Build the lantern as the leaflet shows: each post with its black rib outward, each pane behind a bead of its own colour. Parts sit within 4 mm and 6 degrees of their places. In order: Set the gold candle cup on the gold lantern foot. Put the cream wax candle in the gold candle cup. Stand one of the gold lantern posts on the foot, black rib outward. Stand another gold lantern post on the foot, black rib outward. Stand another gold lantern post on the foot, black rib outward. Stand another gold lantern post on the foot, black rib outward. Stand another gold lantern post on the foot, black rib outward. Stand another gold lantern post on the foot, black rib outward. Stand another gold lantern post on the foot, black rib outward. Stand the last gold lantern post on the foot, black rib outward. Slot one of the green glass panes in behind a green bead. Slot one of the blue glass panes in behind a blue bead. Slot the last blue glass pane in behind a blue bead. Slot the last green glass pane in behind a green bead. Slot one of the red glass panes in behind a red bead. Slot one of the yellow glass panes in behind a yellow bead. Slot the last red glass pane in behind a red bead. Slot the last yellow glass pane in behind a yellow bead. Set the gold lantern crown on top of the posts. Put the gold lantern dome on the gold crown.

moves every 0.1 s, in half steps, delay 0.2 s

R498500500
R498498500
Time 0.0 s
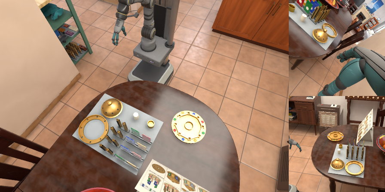C560 R461665442500600500446500416080t513490603i518589604m503590605e504655527

R498492500e500492500
R498482500e500482500
R498472500e500470500
R498460500e500460500
R498450500e500452500
R498440500e498446498
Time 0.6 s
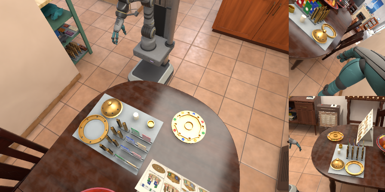C560 R461662442500600500446500416080t513490603i518589604m503590605e504653527

R498432498e496444494
R500432498e498442494
R500436498e498442496
R500440500e500442500
R498442500e500442500
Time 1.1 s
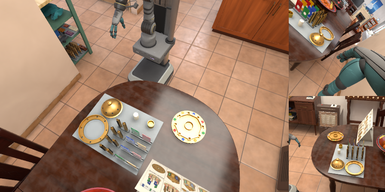C560 R461649442500600500446500416080t513490603i518589604m503590605e503641526

R498442500e500442500
R498444500e500442500
R498442500e500442500
R498442500e500442500
R498440500e500442500
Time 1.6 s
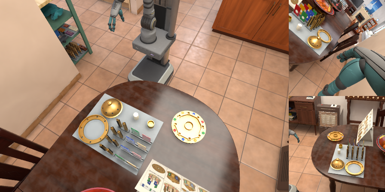C560 R461638442500600500446500416080t513490603i518589604m503590605e503630526

R498442500e500442500
R498442500e500442500
R498444500e500442500
R498442500e500442500
R498442500e500442500
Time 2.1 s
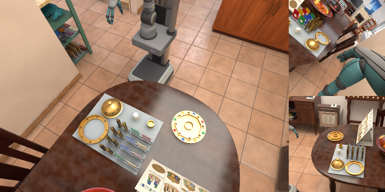C560 R461628442500600500446500416080t513490603i518589604m503590605e503621526

R498444500e500442500
R498442498e500442500
R498444498e500442500
R498442500e500442500
R498442500e500442500
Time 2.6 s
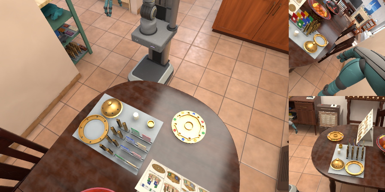C560 R461616442500600500446500416080t513490603i518589604m503590605e503608526

R498440500e500442500
R498442500e500442500
R498444500e500442500
R498444500e500442500
R498442500e500442500
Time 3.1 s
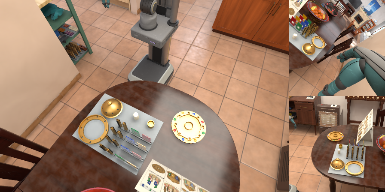C560 R461605442500600500446500416080t513490603i518589604m503590605e503597526

R498442500e500442500
R498442500e500442500
R498444498e500442500
R498450498e502442504
R498458498e504444506
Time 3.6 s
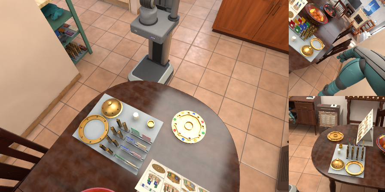C560 R461594442500600500446500416080t513490603i518589604m503590605e503586526

R498468500e504456506
R498478500e502472504
hold
hold
hold
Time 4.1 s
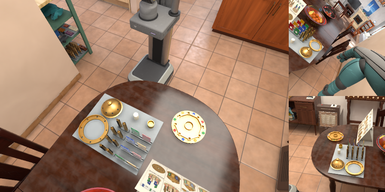C560 R461588442500600500446500416080t513490603i518589604m503590605e504578527

hold
B502501501
B507504504
B516508509
B525514514
B534519518
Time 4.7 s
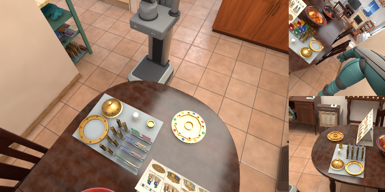C560 R461587441500600500447500415080t513490603i518589604m503590605e504578526

B542524523
B549527527
B554531530
B558533532
B562536534
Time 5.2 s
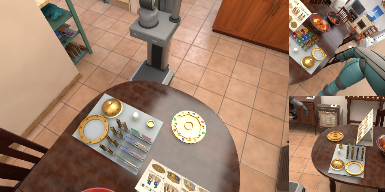C560 R469587410500600500454500411080t513490603i518589604m503590605e504578498

R500500498 B564537536
B565537536
B563536535
B561535534
B557533532
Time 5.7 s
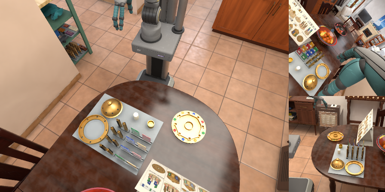C560 R485587369500600500465500406080t513490603i518589604m503590605e509578461

B553530529
B547526526
B540522522
B531518518
B523513512
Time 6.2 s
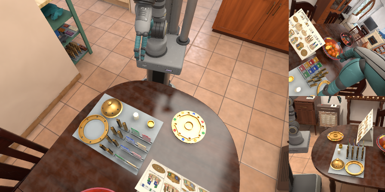C560 R501588337500600500475500403080t513490603i518589604m503590605e516578432

B514508507
hold
hold
hold
hold
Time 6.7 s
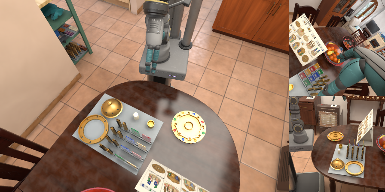C560 R506587330500600500477500403080t513490603i518589604m503590605e518578425

hold
R498502498
R490514493502506502500
R475540481504518506500
R456578466509532512500
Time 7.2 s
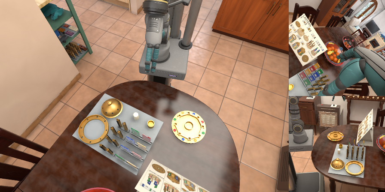C560 R506588330500600500477500403080t513490603i518589604m503590605e518578425

R435616454509544520500
R419654447508552528500
R409684447504550536500
R413706451500540538500
R432720462494524536500e479506455
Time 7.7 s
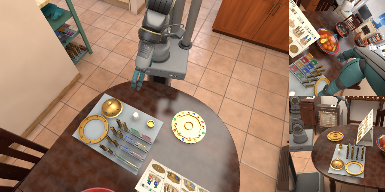C560 R493610323488599507451500413080t513490603i518589604m503590605e518578420

R462728474490504527500e470508458
R499734490489486513500e458510464
R538738506488470495500e448512467
R575714524493460476500e442514473
R598686538498456462500e437516478
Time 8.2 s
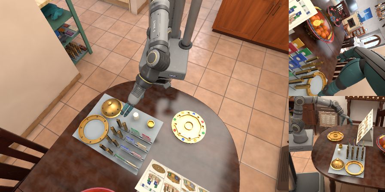C560 R486652317472596504447488416080t513490603i518589604m503590605e512580412

R603652546503458456500e435518484
R591610543504464458500e439518487
R566570532504474468500e454514493
R537536518501484480500e470510498
R517516509
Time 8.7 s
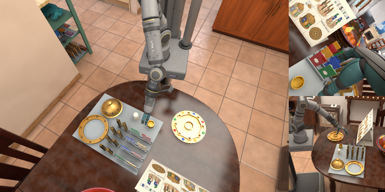C560 R504681324495600500469498405080t513490603i518589604m503590605e501583408

hold
hold
hold
R498520498t500501501i500499501m500498500
R498544498t500507501i500493501m500493500
R498578496502500500500t500511501i500488501m500488500
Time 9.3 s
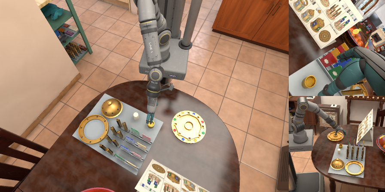C560 R506683326500600500472499404080t513490603i518589604m503590605e499583408

R496602496t500508501i500490500m500488500
R498614496t500506500i500494499m500495500
R498614496500500498500t500505500i500500499m500496500
R498600498t500501500m500499500
R498580498t500510501i500494500m500495500
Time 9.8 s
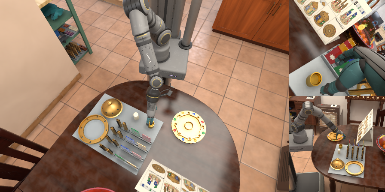C560 R505699325500600501472501404063t513501605i518575606m503577605e486595396

R498550498t500502500i500498500m500499500
Rt500509500i500495500m500497500
Rt500497499i500502500m500501500
hold
R498500500
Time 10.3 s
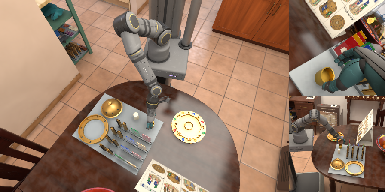C560 R505712325501600500472501404052t513508605i518572605m504574605e479604390

Rt500498500
R500502500
R498508500
R498518500500500502500
R496530500
R498538500
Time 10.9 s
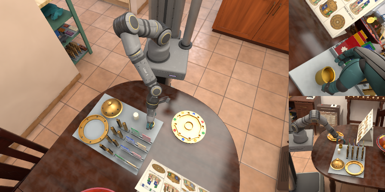C560 R505712325500600500472500404058t513504604i518574606m504575605e479605390

R498538500
R500534500
R500524500
hold
hold
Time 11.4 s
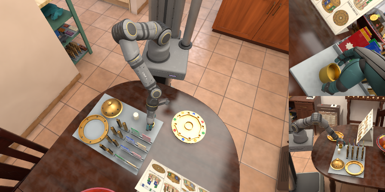C560 R505719325500600501472500404058t513504604i518574606m504575605e476612387

hold
hold
Rt500505500i500496500m500495500
hold
Rt500505500i500496500m500495500
Rt500505500i500496500m500495500
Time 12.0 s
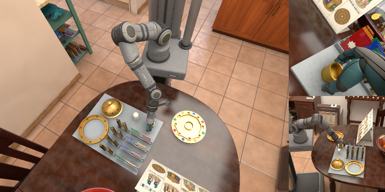C560 R505720325500600500472500404054t513506604i518573606m504572605e476612387

Rt500505500i500495500m500495500
Rm500495500
Rt500504500i500495500m500495500
Rt500504500i500495500m500495500
Rt500504500i500494500m500495500
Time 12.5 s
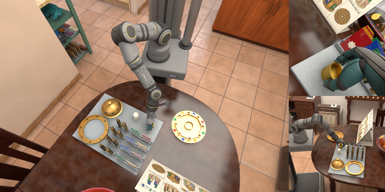C560 R505720325500600500472500404040t513513604i518566606m504565605e476612387

Rt500499500i500499500m500499500
Rt500506499i500496499m500498499
Rt501513498i500493499m500497499
Rt501518497i500490498m500495499
Rm500495499
R504490500t501517496i499488497m500493498
R512472499
R536460498
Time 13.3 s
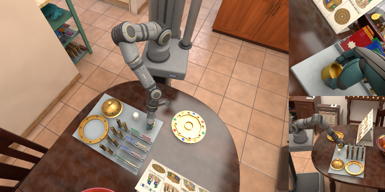C560 R505720325500600500472500404034t513515604i518562605m503562605e476612387

R570458498i500489498
R604462498
R630468497
R642468496
R646470496
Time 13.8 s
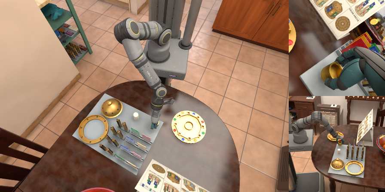C560 R516714324500600500472500404034t513515604i518562605m503561605e483608384

R648468496
R648470496
R642478496
R632494496
R606514498
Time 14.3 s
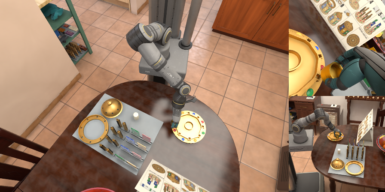C560 R544708323499600500472500404034t513515604i518562605m503561605e498609374

R570534500e548546463
R536538500
R512528499
hold
R500504500
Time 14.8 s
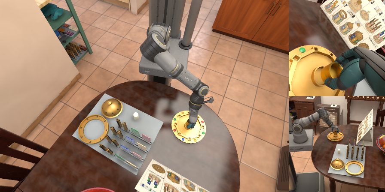C560 R561712323499600501472500404034t513515604i518562605m503561605e507617367

hold
hold
hold
R498502500
R498506500
R498510500
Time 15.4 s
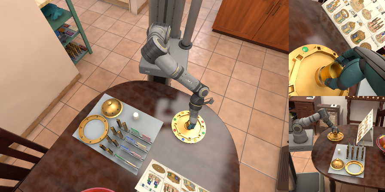C560 R561713323500600500472500404034t513515604i518562605m503561605e507617367

R498514500
R498516500
R498516500
R498518500
R498518500
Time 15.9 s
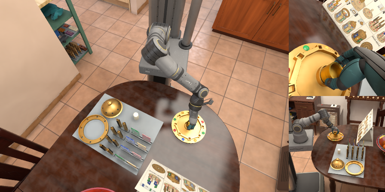C560 R561716322500600500472500404034t513515604i518562605m503561605e508619366

hold
R498506500
hold
hold
Rt501513498i499491498m501495499
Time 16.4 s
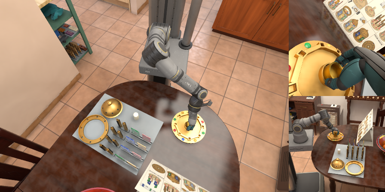C560 R561718322500600500472500404033t513515604i518562605m503561605e508621366

Rt500504500i500497500m500498500
Rt500499500i500501500m500501500
Rt500499500i500502500m500501500
Rt500499500i500502500m500502500
Rt500498500i500502500m500503500
Rt500495500i500506500m500507500
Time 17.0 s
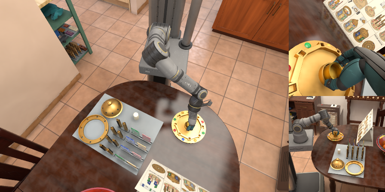C560 R561718322500600500472500404038t512513604i518564606m503563605e508621366

R498500500t500494500i500506500m500509500
Rt500496500
Rm500503500
R498496500m500499500
R498476500m500499500
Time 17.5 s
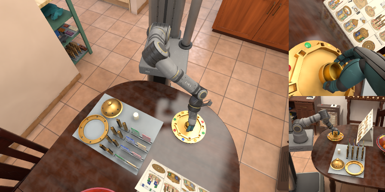C560 R561719322500600500472500404051t512508604i518570606m503572605e508621366

R498450500
R494416500
R484392503502500498500e466430542
R454386509508500498500e443422559
R419396513516500495500e420424575
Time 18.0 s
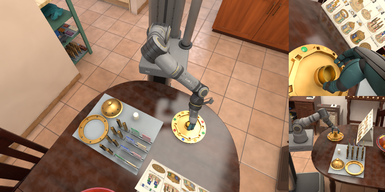C560 R560708322500600500472500404051t512507604i518570606m503571606e506614369

R383424519524500493500e405436586
R361452522528500492500e401452590
R349474525528502492500e405468590
R345488527522502495500e413478591
R343492527e425480594
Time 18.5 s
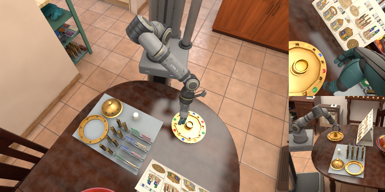C560 R543694326504599512472512405051t512507604i518570606m503571606e493603381

R343494529502500500500e438478600
R346494531492500502500e452474605
R346496533482500505500e464474608
R346502533474502507500e472480604
R350514533471502510500e469494596
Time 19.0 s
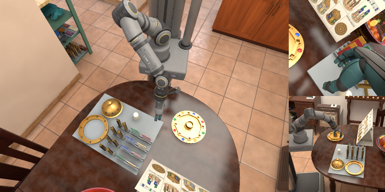C560 R510693332505599515472515405051t512507604i518570606m503571606e477597404

R367536530476500507500e456522573
R391558524484500505500
R427570516
R456568509
R480548503
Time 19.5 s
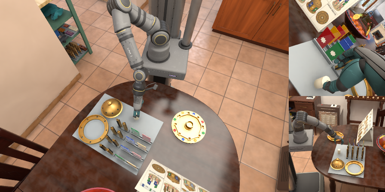C560 R486700337501600500471501404051t512507604i518570606m503571606e469601418

hold
R498510500
hold
hold
hold
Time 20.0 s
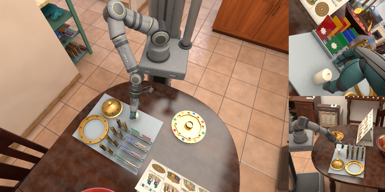C560 R483706337500600500471500404051t512507604i518570606m503571606e464607417

R500510498
R500522498
R500536498
R500546498
R500546498
R500542500
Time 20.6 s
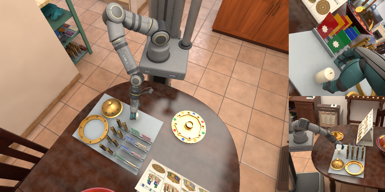C560 R483709337500600500471500404051t512507604i518570606m503571606e463610416

R500528500500500502500
hold
hold
hold
hold
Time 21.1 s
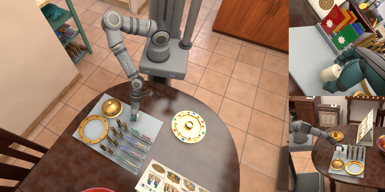C560 R483716337500600500471500404051t512507604i518570606m503571606e459617414

Rt500503500i500498500m500497500
Rt500505500i500496500m500495500
Ri500496500m500495500
Rt500505500i500495500m500495500
Rt500504500i500495500m500494500
Rt500504500i500494500m500494500
Rt500504500i500494500m500494500
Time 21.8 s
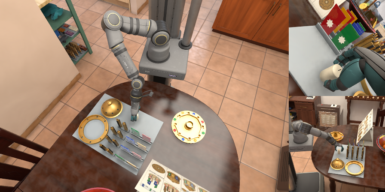C560 R483716337500600500471500404039t512513605i518565606m503565606e459617414

Rt500504500i500494500m500494500
Rt500504500i500494500m500494500
Rt500504500i500494500m500494500
Rt501500500i500494500m500499500
Rt500504499i500497499m500498499
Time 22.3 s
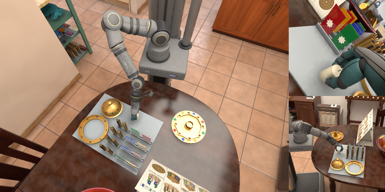C560 R483716337500600500471500404026t513518605i518557606m503556606e459617414

Rt501510498i500495498m500497498
Rt501516496i499493497m500496498
R500496498i499492497m500496498
R508480498t501515497i499491498m501495499
R520464495i500490497m501494498
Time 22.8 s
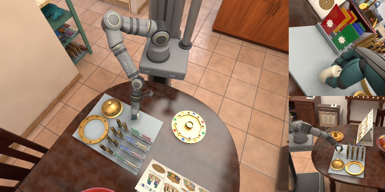C560 R483716337500600500471500404023t513519604i518555605m503555605e459617414

R553458489t500509498i500493498m501496499
R585460483
R617466479t500510498
R635468476
R643470476
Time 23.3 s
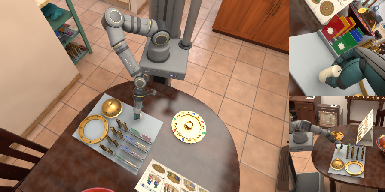C560 R489710336500600500471500404024t513518604i518555605m504555605e462613412

R645470474t501513497i499493498m500495498
R647470474t502514497i499492498
R647468474t502515497
R647468476i499491498
R647468476
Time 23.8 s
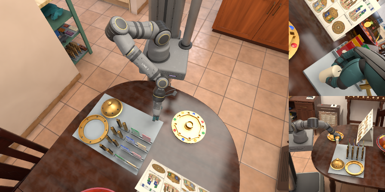C560 R519704330499600500471500404023t513519604i518555605m504555605e471614391

R647468476t501514497e587516413
R645472476e592518421
R635486478e594526429
R619504481498498498500e591530439
R585526487e573536452
